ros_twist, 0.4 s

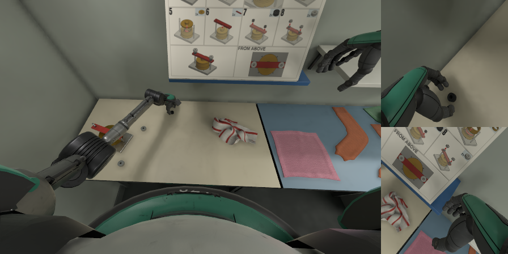R 419 -378 1193, 0 1 -100, 98 18 0, 65, tips 15 7 124, 21 86 126, 4 86 125, -13 87 122, -28 89 109. L 608 136 816, 0 0 -100, -97 26 0, 41, tips 14 -19 125, 24 -74 125, 6 -75 125, -10 -41 66, -21 -39 60. Base. Head 2 55. Camera 79 3 1431, 55 2 -83, 4 -100 0

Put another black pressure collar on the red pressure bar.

right_twist: {linear: {x: 0.000, y: 0.000, z: 0.000}, angular: {x: 0.00, y: 0.00, z: 0.00}}
right_gripper: {position: 0.065}
right_thumb: {thumb_x: 0.000, thumb_y: 0.000, thumb_z: 0.000}
right_index: {index_x: 0.000, index_y: 0.000, index_z: 0.000}
right_middle: {middle_x: 0.000, middle_y: 0.000, middle_z: 0.000}
right_ring: {ring_x: 0.000, ring_y: 0.000, ring_z: 0.000}
right_little: {little_x: 0.000, little_y: 0.000, little_z: 0.000}
left_twist: {linear: {x: 0.002, y: 0.001, z: -0.050}, angular: {x: 0.00, y: 0.00, z: 0.00}}
left_gripper: {position: 0.041}
left_thumb: {thumb_x: 0.000, thumb_y: 0.000, thumb_z: 0.000}
left_index: {index_x: 0.000, index_y: 0.000, index_z: 0.000}
left_middle: {middle_x: 0.000, middle_y: 0.000, middle_z: 0.000}
left_ring: {ring_x: 0.000, ring_y: 0.000, ring_z: 0.000}
left_little: {little_x: 0.000, little_y: 0.000, little_z: 0.000}
cmd_vel: {linear: {x: 0.000, y: 0.000}, angular: {z: 0.000}}
head: {pan: 0.00, tilt: 0.00}
